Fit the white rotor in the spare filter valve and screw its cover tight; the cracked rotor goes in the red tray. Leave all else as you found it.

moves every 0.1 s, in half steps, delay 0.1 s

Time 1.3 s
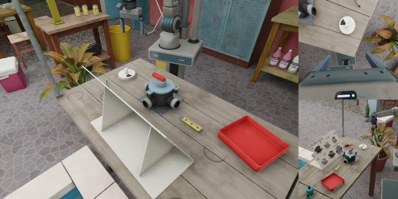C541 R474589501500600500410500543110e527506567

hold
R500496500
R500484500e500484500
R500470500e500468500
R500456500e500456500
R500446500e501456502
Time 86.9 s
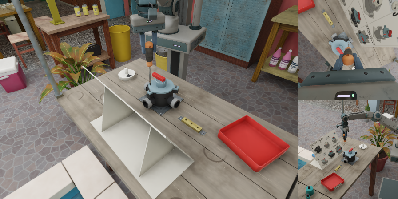C541 R497574409500600500401500484030e497523496

R500498500500626500500e507494502
R502498499500626500500
R500500500500618500500
R500498500500576500500
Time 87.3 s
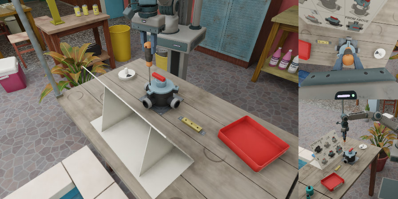C541 R497574408500600500432500574030e501521496

R500498500500532500500
R500498500500508500500
hold
hold
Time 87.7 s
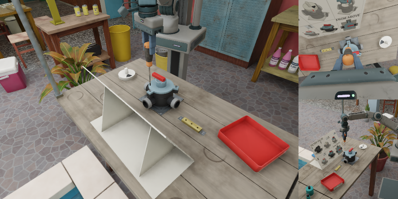C541 R497574408500600500444500583030e501521496

hold
R499506502500534500500
R499512502500570500500
R501516502500588500500
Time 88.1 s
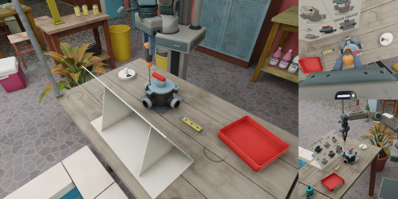C541 R497575409500600500464500593030e501520496

R500516500500584500500
R500518500501568502500e500500500
R500516500500544500500e496502499
R500518500500508500500
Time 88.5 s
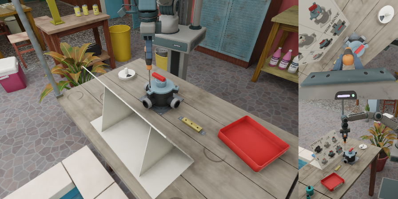C541 R497578408500600500509500600030e502520496

R499518502500472500500
R501512504500428500500
R501504504500394500500
R501502502502378499500
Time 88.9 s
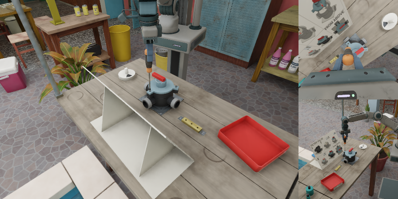C541 R497581409499600500469500595030e500520497

R498502501501374498500
R498500501501372498500e478516502
R499500502499372498500
R499500502499374498500
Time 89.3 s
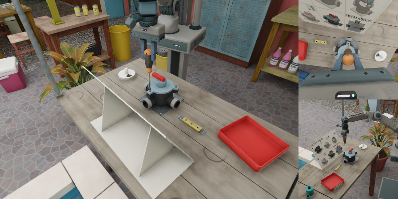C541 R497581409500600500406500535030e496522497

R500500500499382498500
R500500500502422499500
R502500499500468500500
hold
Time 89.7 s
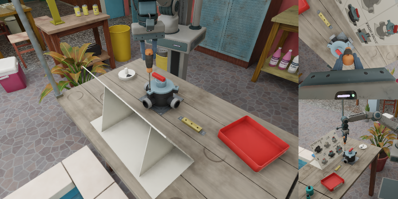C541 R496581409499600500402500480030e495524497

R500500500499500498500
hold
hold
R500504500500474500500
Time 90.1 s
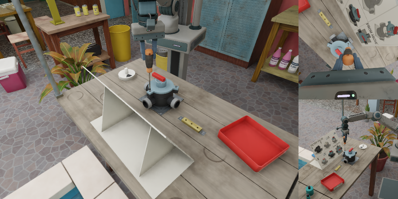C541 R496581409500600500402500480030e495524497

R500508500499444498500
R500508500499410498500e481514499
R500508500499388498500e477518498
R499508498502374499500
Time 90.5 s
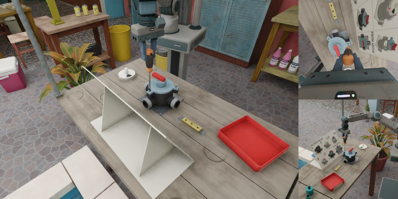C541 R496581409499600500421499439030e494525497

R499508498501372498500
R499508498501372498500
R499508498501372498500
R501508498502372499500
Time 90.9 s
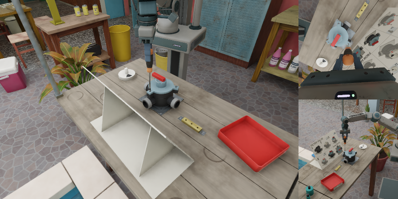C541 R496581409500600500509500400030e491528496

R502508499500372500500e483518499
R500508500499372498500
R499506498501376498500
R499506498502394499500
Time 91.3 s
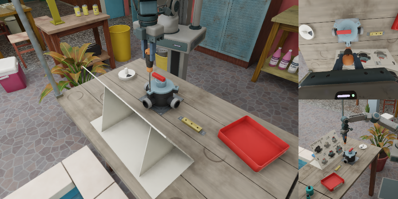C541 R496581409500600500583500444030e489531496

R502506499502420499500
R500506500500456500500
hold
R500506500502496499500
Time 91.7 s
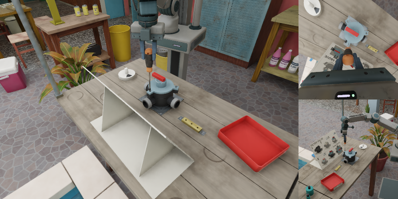C541 R496581408500600500597500477030e489532496

hold
hold
R500490500500520500500
R500474500500544500500
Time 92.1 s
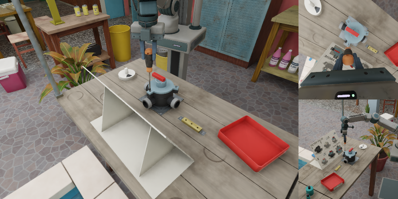C541 R496581408500600500597500474030e489531496

R501462502500580500500e514488498
R501466504500608500500
R499480502500624500500
R498492501500626500500
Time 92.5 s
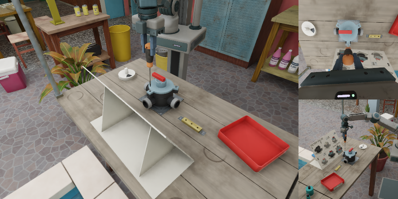C541 R496575409500600500558500419030e492529496

R500498500500626500500
R501498502500626500500e505492503
R499498502500628500500
R501498502500628500500
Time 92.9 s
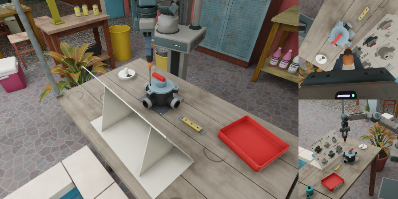C541 R496575409500600500473500404030e493526496

R501498502500628500500
R502500501500626500500
R501500502500626500500e509490502
R500498500500628500500
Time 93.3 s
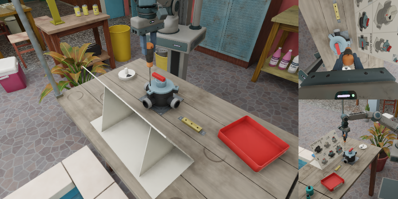C541 R496575409500600500413500450030e495524497

R500498500500626500500
R500498500500616500500
R501498502500576500500
R501498502500534500500
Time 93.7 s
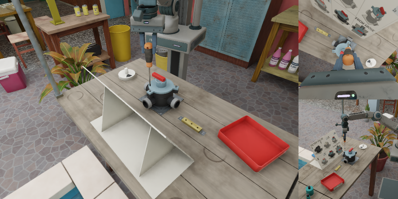C541 R497575409500600500406500535030e498522497

hold
R500500500
R500500500500500500500
hold
R500500500500502500500
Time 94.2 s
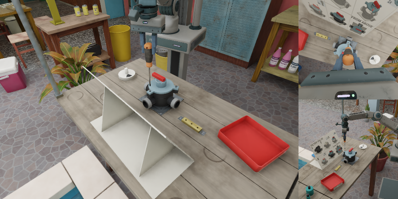C541 R497575409500600500408500538030e498522497

R501512502500508500500e490504501
R499524502500512500500
R497526503500512500500
R501520502
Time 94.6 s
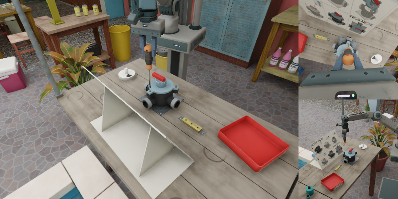C541 R496579409500600500410500544030e496523497

R502516499500490500500
R500514500500468500500
R498510501500438500500
R500506500500412500500
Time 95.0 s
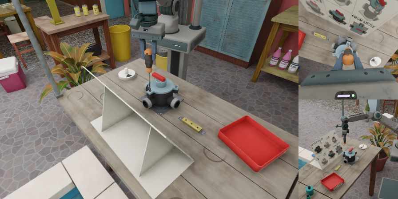C541 R496581409500600500405500532030e496523497

R499506498502390499500
R499506498501378498500
R498506501499372498500e477516500
R500506500499372498500
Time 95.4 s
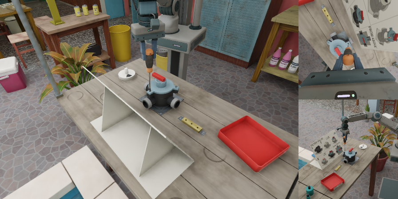C541 R496581409500600500410500456030e494525497

R499506498499372498500
R499506498501372498500
R501506498502370499500
R502506499500370500500e485518498
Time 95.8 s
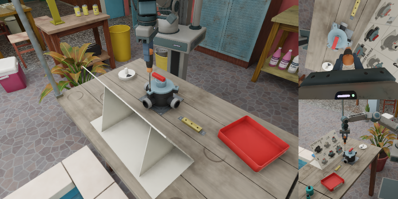C541 R496581409500600500489500401030e491528496

R502506499499372498500
R500506500501372498500
R500506500501372498500
R502506499502372499500
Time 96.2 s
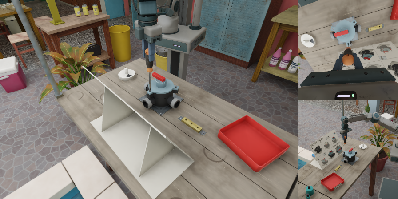C541 R496581409500600500571500429030e489531496

R502504499500380500500e487518497
R500504500502396499500
R500504500501436498500
R501504502501474498500
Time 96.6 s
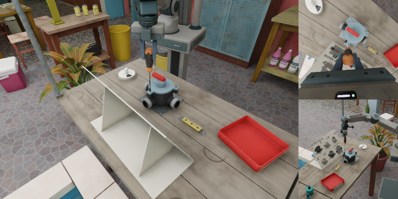C541 R496581408500600500600500490030e488533495

R501504502
hold
R500502500502498499500
R500486500500490500500
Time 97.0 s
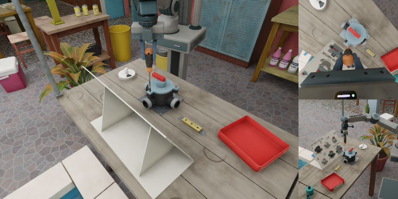C541 R496581408500600500600500493030e488533495

R500468500500488500500
R501462502500516500500
R501470504500552500500
R501474504500584500500
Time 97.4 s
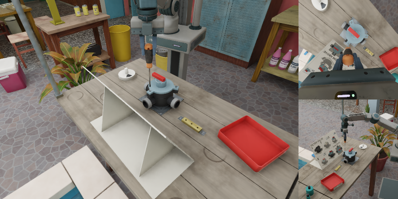C541 R497576409500600500598500482030e490531495

R502470506500602500500
R502468508500612500500e511482503
R503470510500614500500e506484507
R504478513500614500500e499478513
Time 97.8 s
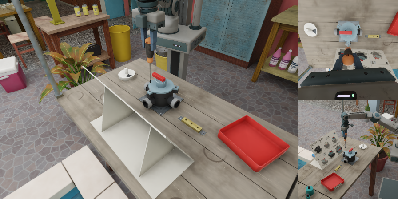C541 R497570410500600500559500419030e492527496

R506486521500614500500
R509492526500614500500
R509496531500616500500
R511498532500616500500
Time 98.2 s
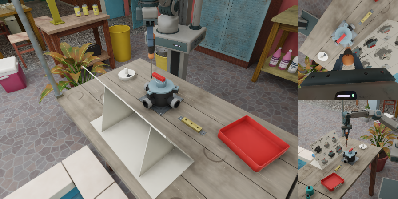C541 R499568415500600500483500401030e491520502

R511498532502616499500e495466533
R511498532502616499500
R511500532500616500500
R511498532500614500500
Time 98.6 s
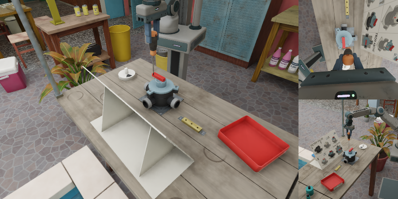C541 R501568421500600500416500445030e491512509

R512498534500614500500
R510498530500616500500e515462531
R511498532500616500500e517464531
R511498532500616500500e523464529
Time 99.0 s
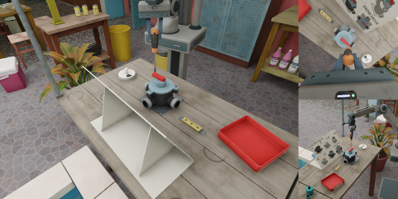C541 R503568427500600500401500513030e493505513

R509498533500614500500e529464529
R510500530500614500500e530466527
R510504528500616500500e529470523
R508510523500616500500
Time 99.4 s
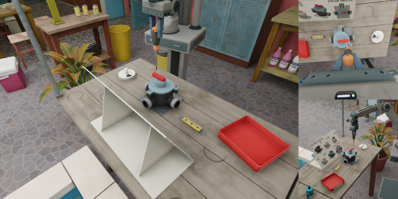C541 R505568433500600500441500581030e498498519

R507518517500614500500
R505524511500614500500
R502526508500610500500
R502524506500596500500
